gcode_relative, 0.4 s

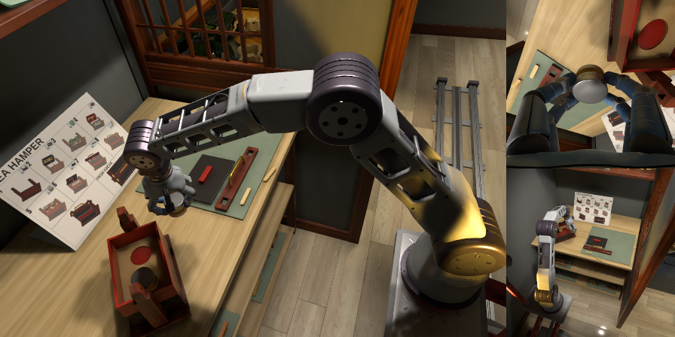R 962 82 185, 15 -17 -97, 74 67 0, 38, tips 18 -28 146, 18 26 146, -18 27 146, -18 -28 146. Base. Camera 514 485 856, 31 -61 -72, -93 -36 -10

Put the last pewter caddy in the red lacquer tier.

G91 G1 X32.8 Y87.0 Z7.1 A-0.2 B0.1 C0.4 S23.0
